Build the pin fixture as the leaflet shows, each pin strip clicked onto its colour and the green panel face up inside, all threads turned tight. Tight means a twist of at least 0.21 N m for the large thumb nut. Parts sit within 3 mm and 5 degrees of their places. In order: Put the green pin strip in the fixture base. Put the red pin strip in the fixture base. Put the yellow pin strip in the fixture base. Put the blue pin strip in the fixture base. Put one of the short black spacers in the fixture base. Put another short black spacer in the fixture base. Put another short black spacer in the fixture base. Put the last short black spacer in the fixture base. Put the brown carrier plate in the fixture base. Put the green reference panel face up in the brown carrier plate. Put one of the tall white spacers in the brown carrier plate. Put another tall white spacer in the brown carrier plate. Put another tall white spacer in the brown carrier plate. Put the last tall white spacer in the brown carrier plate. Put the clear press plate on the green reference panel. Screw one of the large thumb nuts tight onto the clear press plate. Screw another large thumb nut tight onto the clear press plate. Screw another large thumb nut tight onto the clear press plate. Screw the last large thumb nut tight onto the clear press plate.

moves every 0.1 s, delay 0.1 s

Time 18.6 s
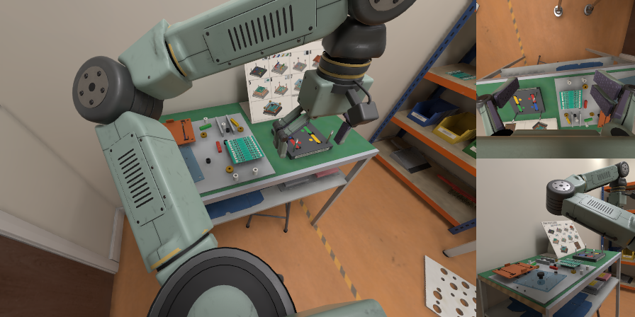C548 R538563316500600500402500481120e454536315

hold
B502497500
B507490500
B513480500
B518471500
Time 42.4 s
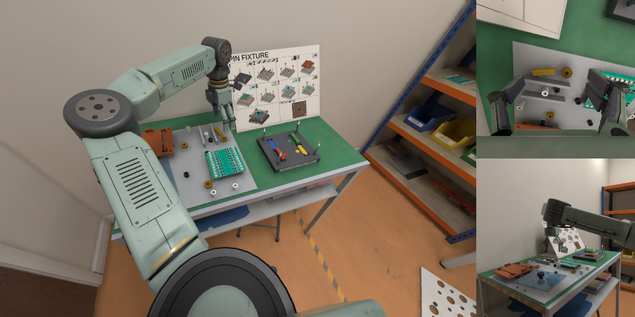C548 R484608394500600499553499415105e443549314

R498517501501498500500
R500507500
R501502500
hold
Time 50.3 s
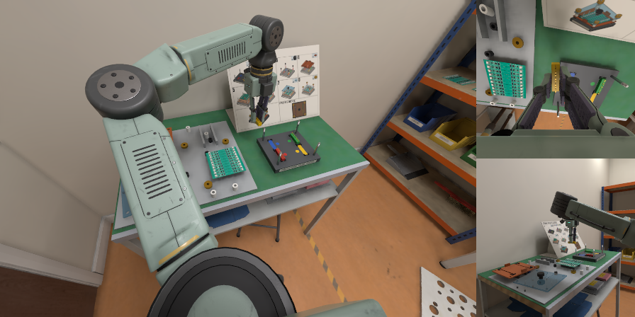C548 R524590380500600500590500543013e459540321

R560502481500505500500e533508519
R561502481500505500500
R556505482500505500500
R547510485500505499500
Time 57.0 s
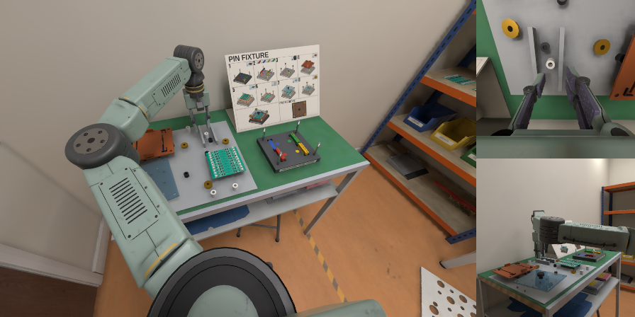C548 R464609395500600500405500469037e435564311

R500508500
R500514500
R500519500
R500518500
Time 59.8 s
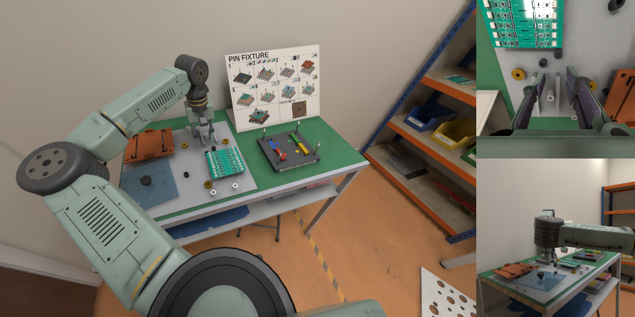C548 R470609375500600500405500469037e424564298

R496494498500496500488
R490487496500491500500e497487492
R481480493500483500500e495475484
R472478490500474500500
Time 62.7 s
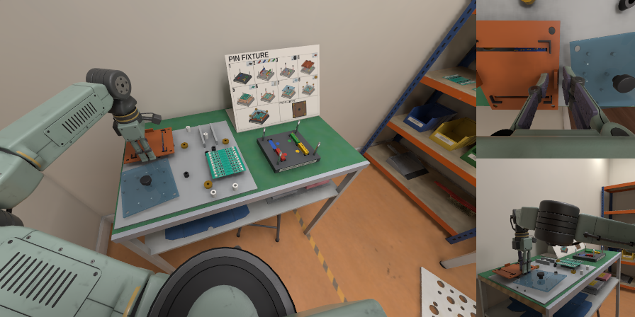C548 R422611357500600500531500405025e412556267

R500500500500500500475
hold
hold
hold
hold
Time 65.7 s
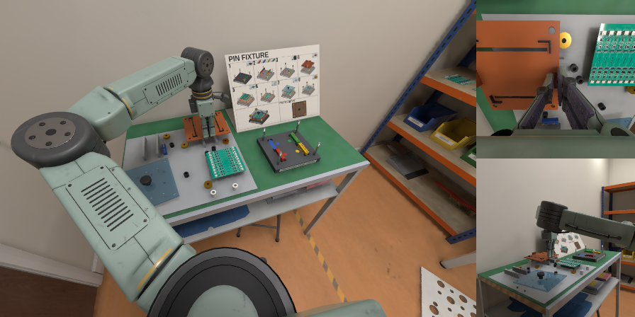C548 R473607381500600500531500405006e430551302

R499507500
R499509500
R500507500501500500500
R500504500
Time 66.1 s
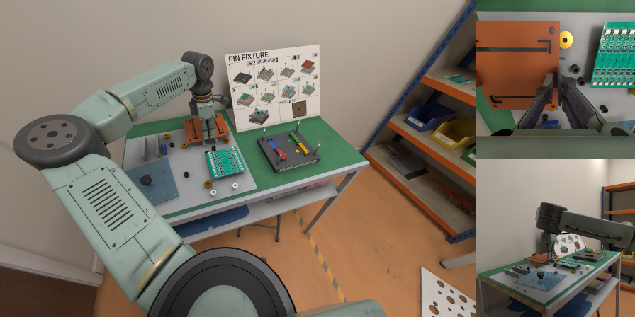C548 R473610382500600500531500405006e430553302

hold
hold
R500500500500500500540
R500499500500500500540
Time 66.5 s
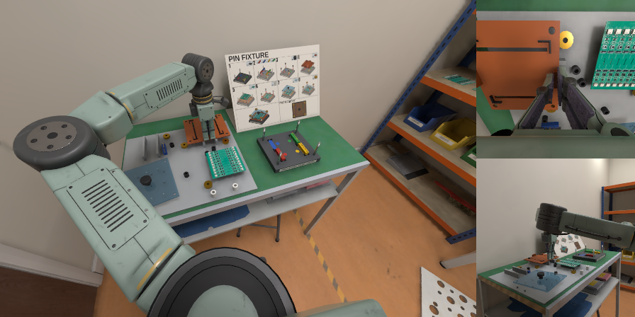C548 R473611382500600500531500405007e430553302

R500499500500500500540
R500497500500500500540
R500488500500500500540
R499477500500500500532
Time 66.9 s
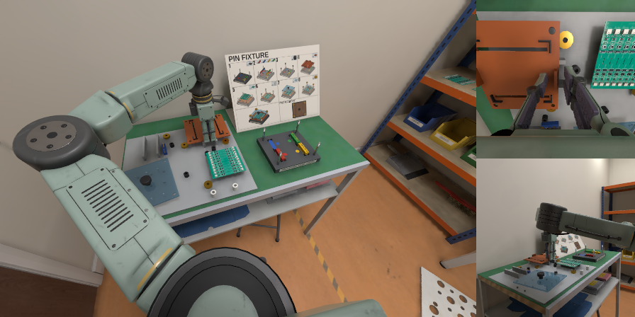C548 R473609382500600500531500405039e430552302

R497469499
R492470498
R481479496500498500500
R470490494500497500500
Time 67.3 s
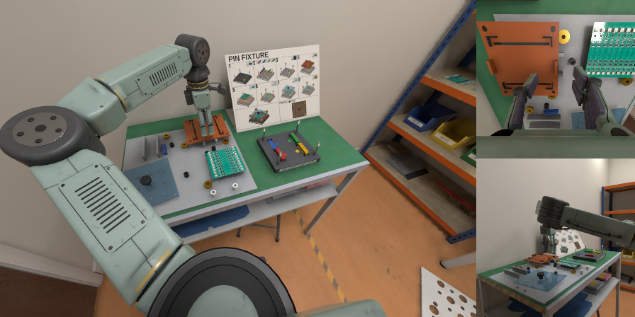C548 R469597381500600500532500405062e430547300

R458497491499496500500
R449501489499496500500
R445509488500496500500
R445517488500495500500
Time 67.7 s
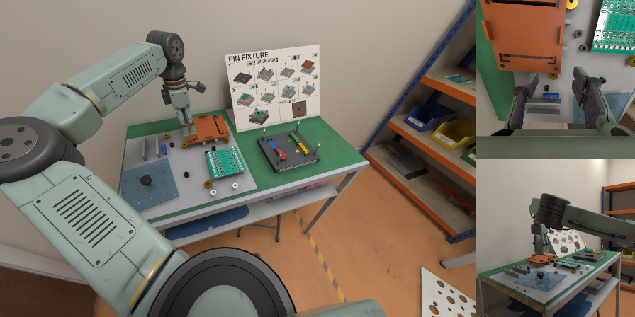C548 R450598377500600500537500407062e424548291

R450525489500496500500
R460527491500497500500
R472523493500498501500
R483515496500498501500
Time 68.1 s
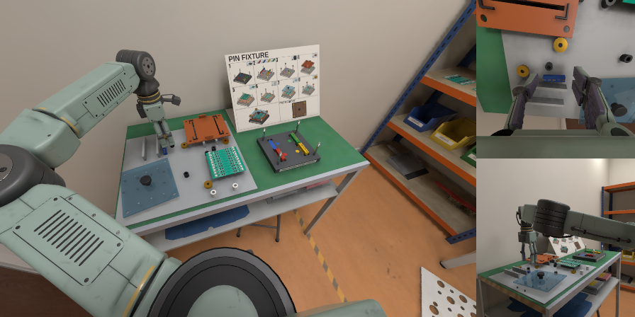C548 R432608373500600500542500409062e418554284

R493506499
R498502500
hold
hold
R501503500500499500500
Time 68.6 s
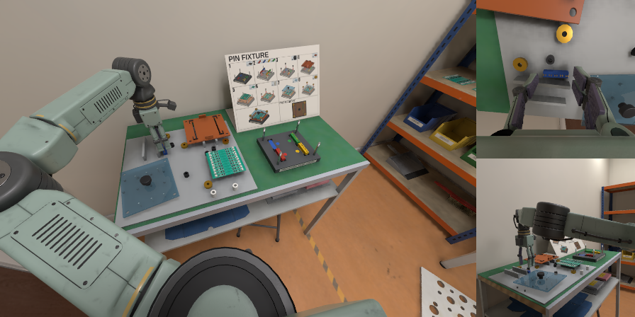C548 R430610372500600500542500409062e418555283

R502508500500498500500
R502514500500498500500
R501518500
R499516500
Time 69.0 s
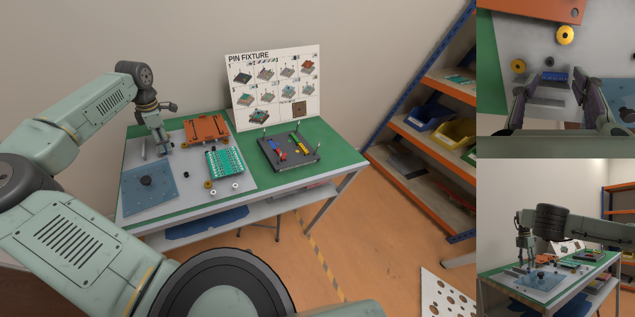C548 R431613372500600500544500410062e417557283

R499511500
R500505500
hold
hold
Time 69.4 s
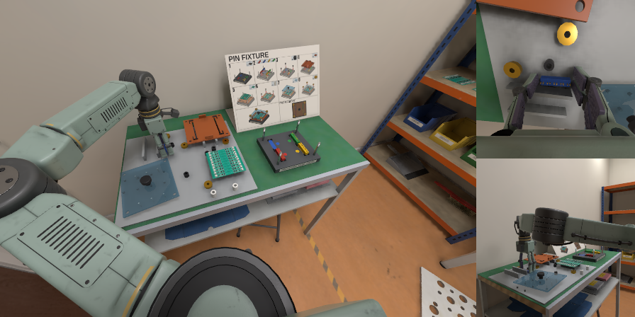C548 R431618372500600500544500410062e417558283

hold
R500500500500500500488
hold
hold
hold
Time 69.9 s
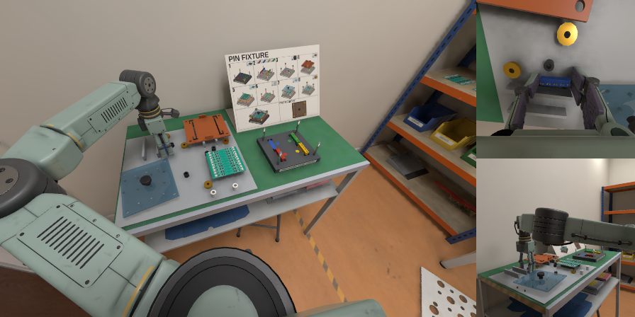C548 R431618372500600500544500410054e417558283

hold
R500500500500500500495
R500497500
R500491500
R500481500
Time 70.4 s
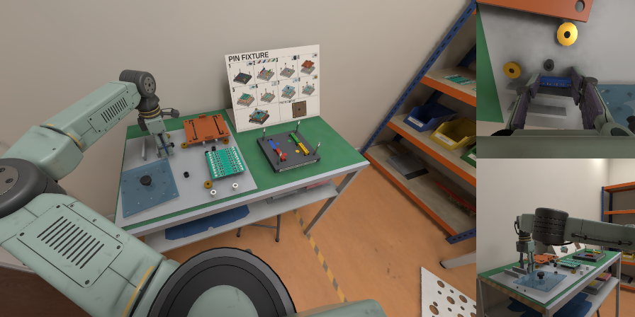C548 R431617372500600500544500410053e417558283

R501470500
R505465497
R511471491
R520485485
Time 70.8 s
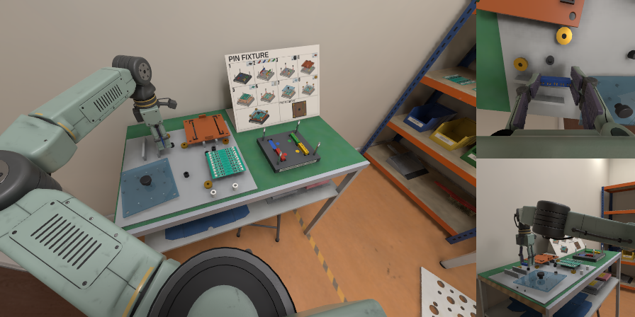C548 R432605371500600500544500410053e418552282

R528502479
R532517476
R531526475
R526526480
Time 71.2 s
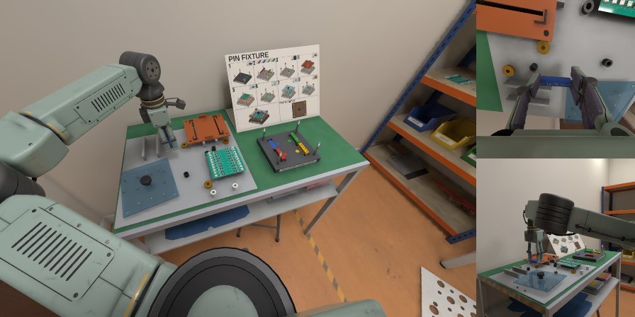C548 R444607363499600500544501410053e416552276

R518518487
R509510493
R503504497
hold
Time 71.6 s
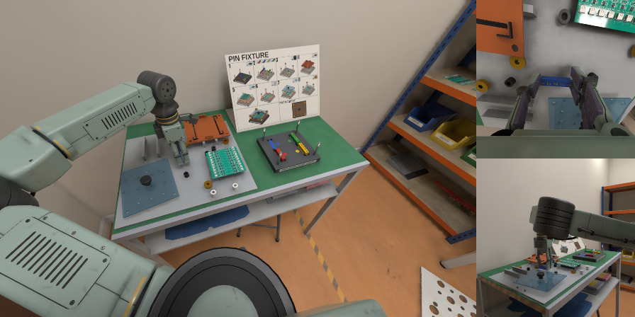C548 R450614358500600500544500410053e415553274

R500500500
hold
R500502500
R500506500
R500509500
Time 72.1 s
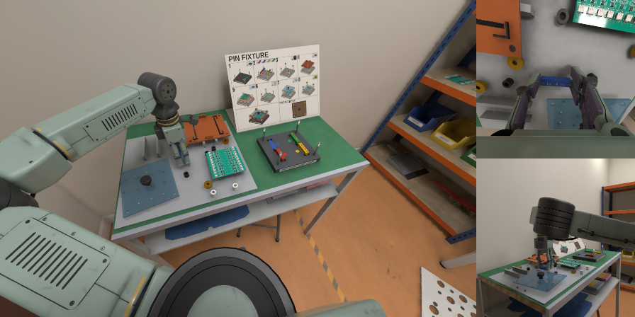C548 R450614358500600500544500410053e415554275

R500509500
R500507500
hold
hold
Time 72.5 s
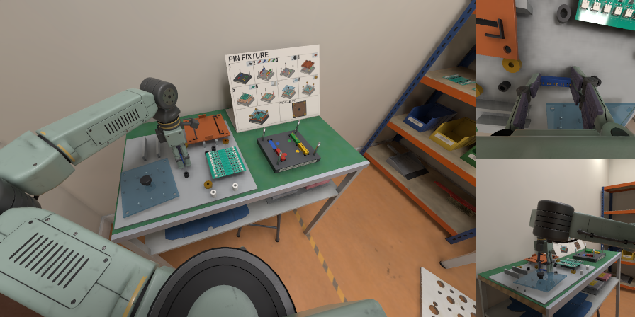C548 R450618358500600500544500410053e414555275

hold
R500500500500500500510
R500500500500500500507
hold
hold
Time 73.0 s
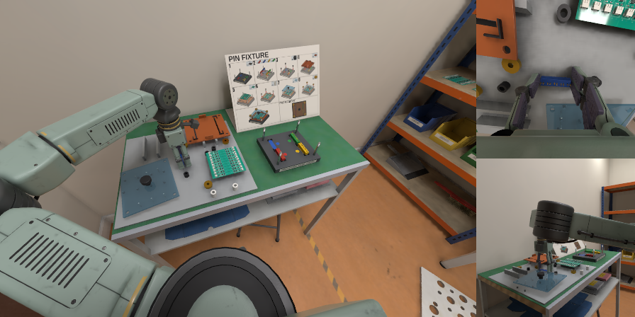C548 R450618358500600500544500410061e414555275

R500497500
R500491500
R499482500500499500500
R499473500500497500500
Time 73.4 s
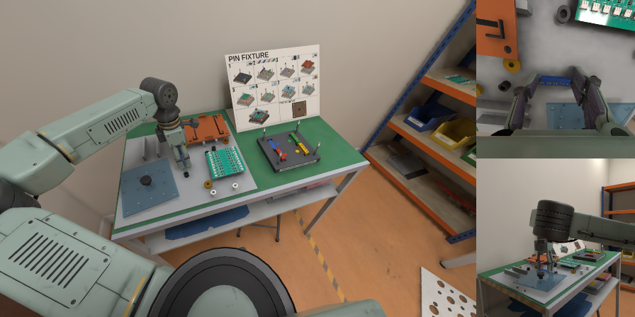C548 R450615358500600500544500410061e415553274

R499473500500492500500
R500480500500484500500
R500490500500474500500
R499497500500464500500
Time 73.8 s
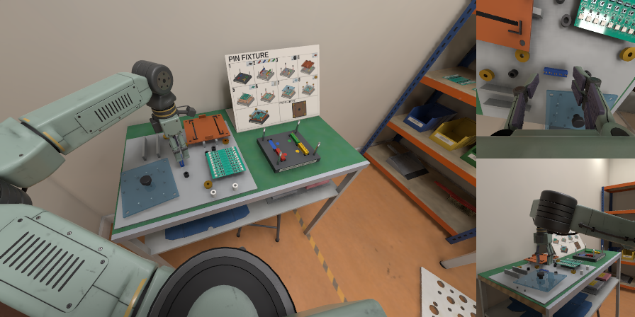C548 R450606358500600500559500419060e416548274

R498499499500457500500
R499500499500454500500e499500498
R499500499500453500500
R499501500500451499500e500498498
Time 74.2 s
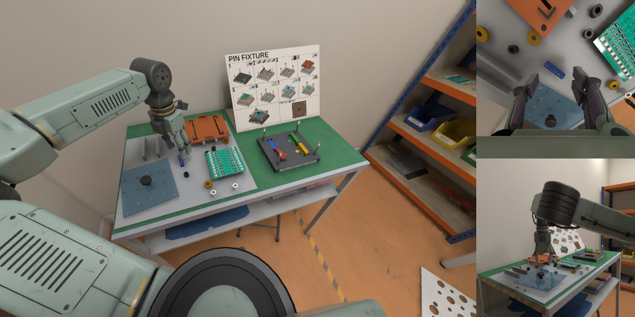C548 R449606357500600500595500468060e416546273

R498502499500456500500e498504498
R499505499500463500500
R500508500500471500500
R500507500500480500500e500501500
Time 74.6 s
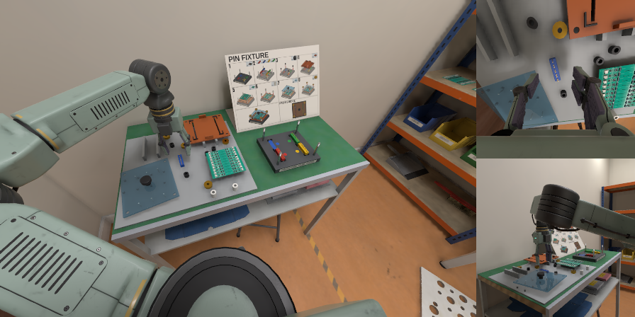C548 R449607357500600500597500525060e416547272

R500505500500490500500
R500503499500496500500
hold
hold
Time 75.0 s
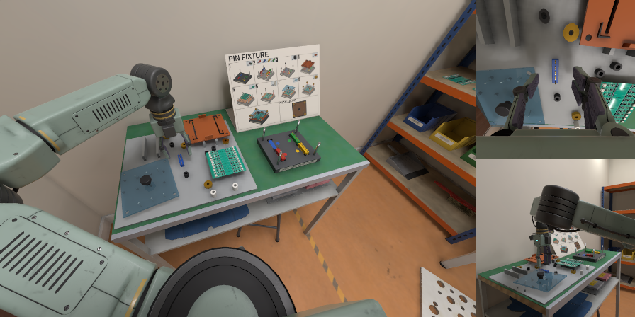C548 R449609357500600500592500539061e416547272

hold
R499500500500500500466
hold
hold
hold
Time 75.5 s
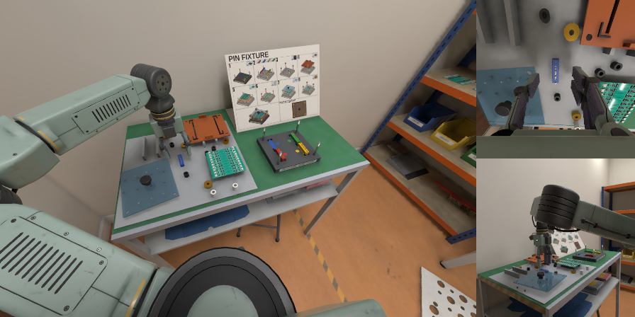C548 R449608357500600500592500539052e416547272

hold
hold
hold
hold
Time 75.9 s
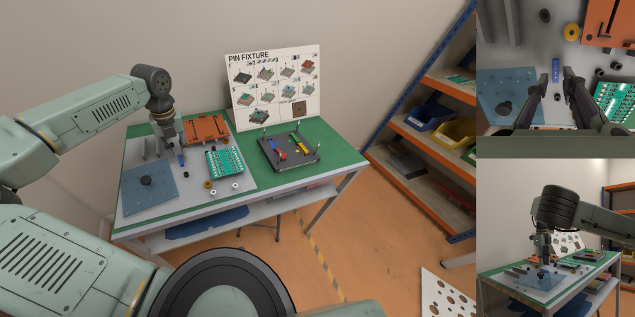C548 R449608357500600500592500538026e416547272

R500502500
R500505501500501500500
R500511501
R500516501
R500517500
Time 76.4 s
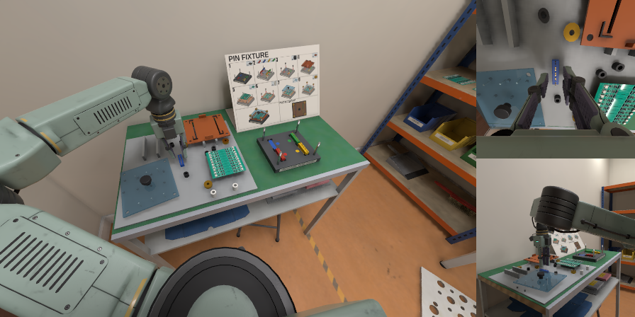C548 R449611357500600500593500538026e416549273

R501514500
R500508500
hold
R500501500
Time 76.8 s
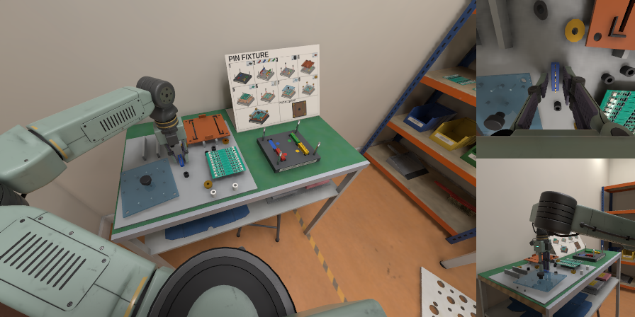C548 R449616357500600500593500538026e415551273

hold
hold
R500500500500500500474
hold
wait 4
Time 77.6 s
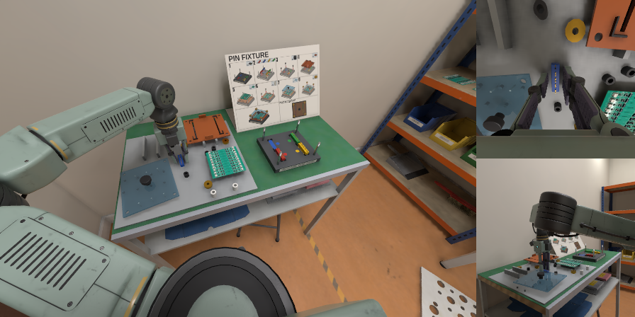C548 R449617357500600500593500538021e415551273

hold
hold
hold
hold
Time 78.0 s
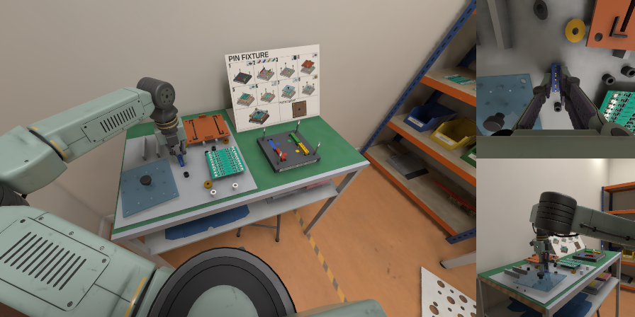C548 R449617357500600500593500538013e415551273

R500496500
R501489500
R505478501
R512465503
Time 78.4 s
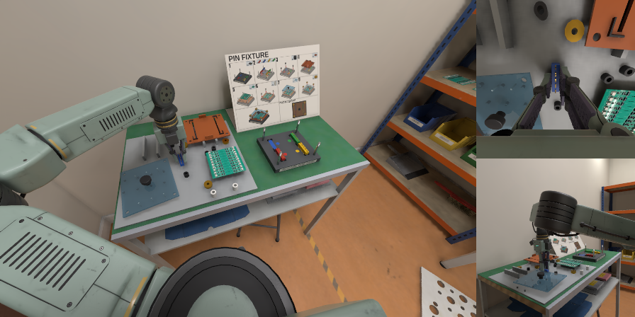C548 R449614357500600500593500538013e416549273

R524456505
R537454508499501500500e512489522
R549459510e515494531
R557471512500502500500e519492535
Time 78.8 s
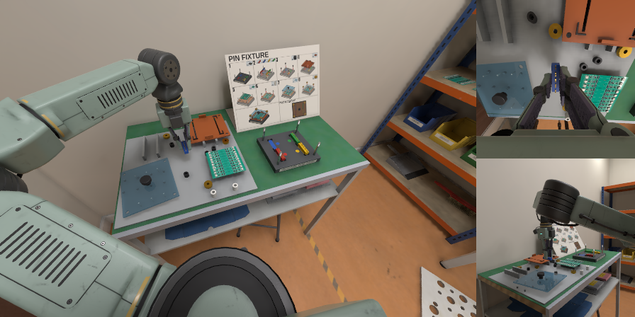C548 R460596360500600500593500537013e421543281

R562483513500502500500e524488536
R563493513e526492538
R561499513500501499500e525505541
R562501513500502499500e527510542
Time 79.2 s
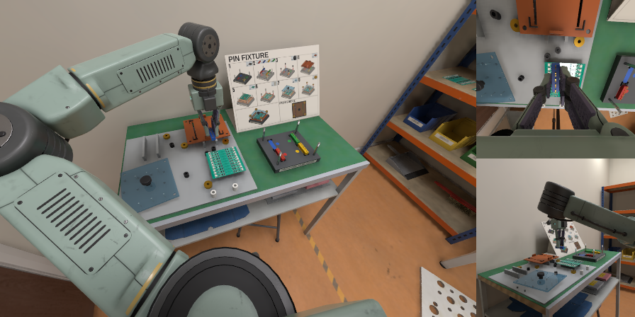C548 R485590365499600500594501535013e431541297

R562501513e532506540
R562500513e537500537
R561500512501501500500
R559501512501502500500
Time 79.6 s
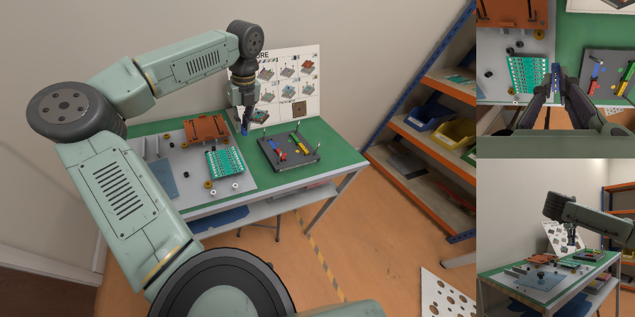C548 R511590370500600499594501533013e446541313

R552505511
R543511509500501499500
R530514506
R518513504
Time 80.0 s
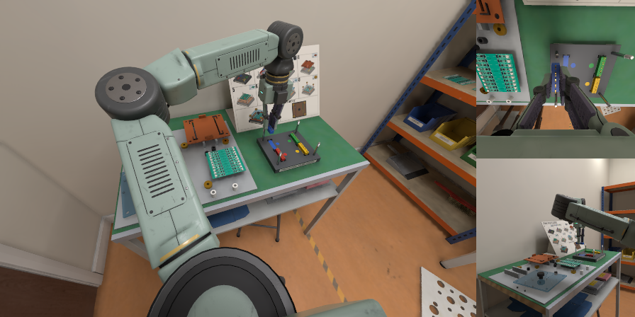C548 R531593374500600499595501531013e460543322

R508509502
hold
hold
hold
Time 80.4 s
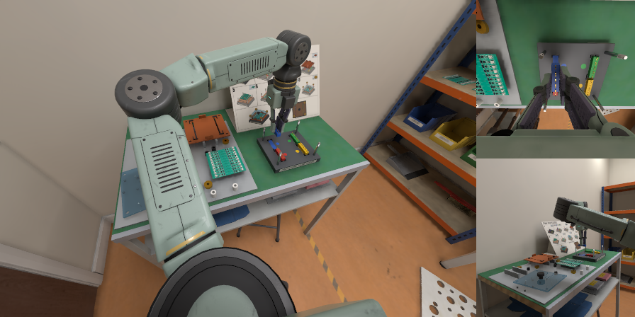C548 R535596375500600500595500531013e461544323

hold
R500504500500501500500
R499509500500502500500
R499516500
R500520500
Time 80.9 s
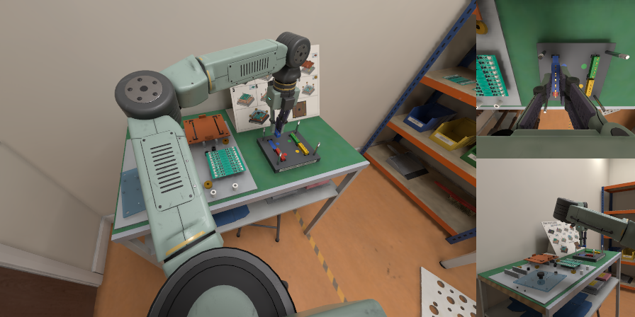C548 R535599375500600500595500530013e460545324

R500523500
R500523500
R500520500
R500517501
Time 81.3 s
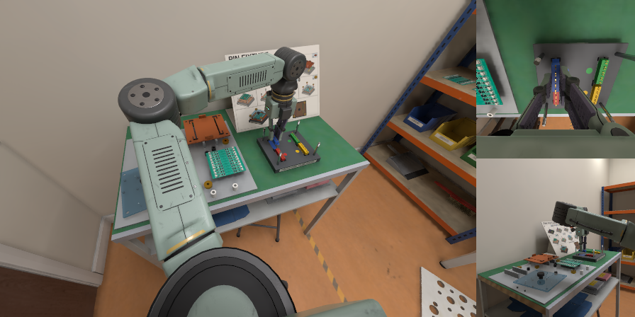C548 R535608375500600500596500530013e460549325

R500513500
R500510500
R500509500
R499511500
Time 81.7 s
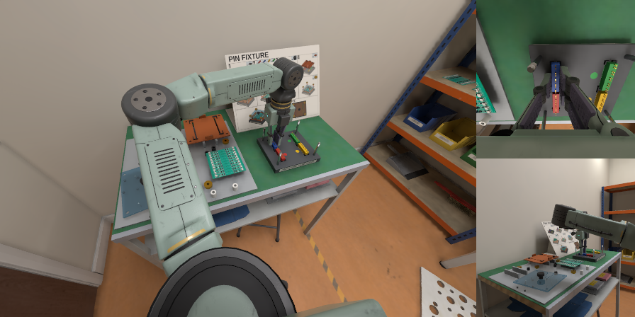C548 R535612375500600500596500530013e459551325

R499514500
R499516500
R500517500
hold
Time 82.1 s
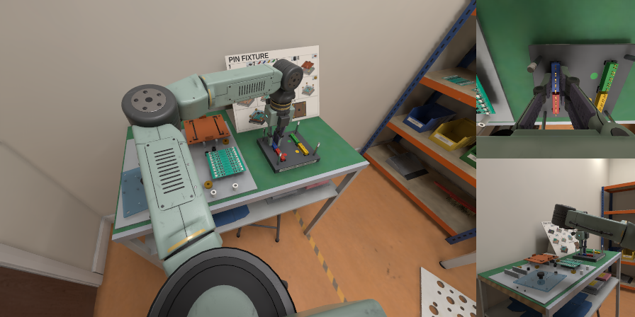C548 R535613376500600501595499530013e459551326

hold
R499511500
R499505500
R499502500
R500499500
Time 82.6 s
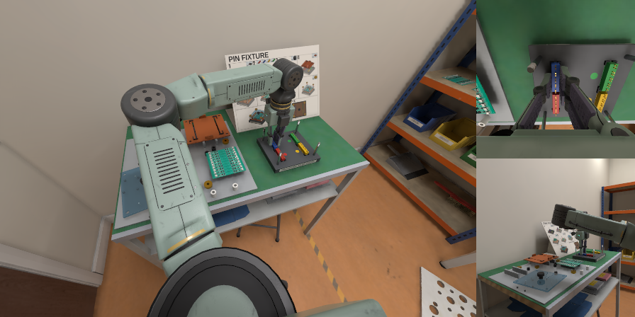C548 R535612375500600500595500530013e459551325

R500498500
hold
hold
R500498500500500500512
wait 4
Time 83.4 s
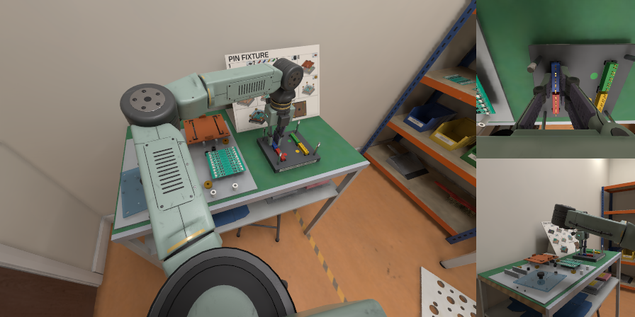C548 R535612375500600500595500530014e459550325

hold
hold
hold
R499497500
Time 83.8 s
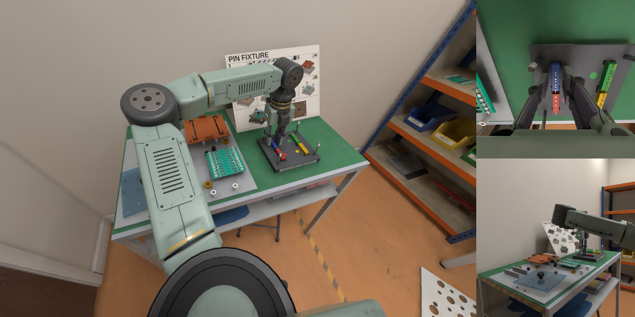C548 R535612375500600500595500530025e459550325

R499490500
R498480499
R496470498
R489470495500501500500
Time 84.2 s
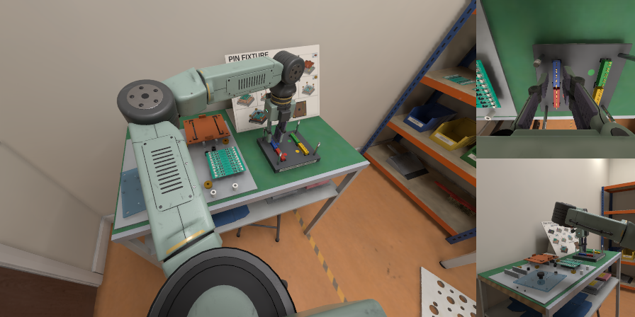C548 R534604375500600500595499530025e459547323

R478479490
R465490485500502500500
R454497480e461501474
R446499476499502500500e455503467
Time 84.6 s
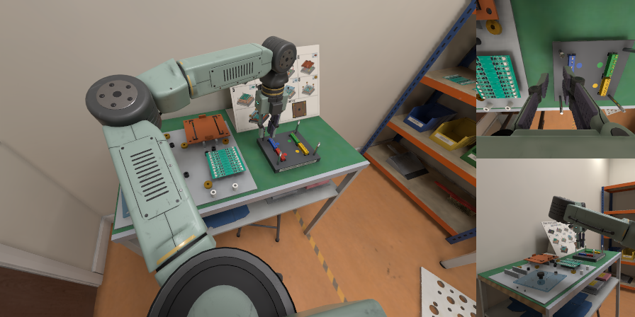C548 R521598369500600501596499528025e447544315

R444500475499502500500e456504463
R443500475499502501500e458504460
R442501475499502501500
R443500475499502500500
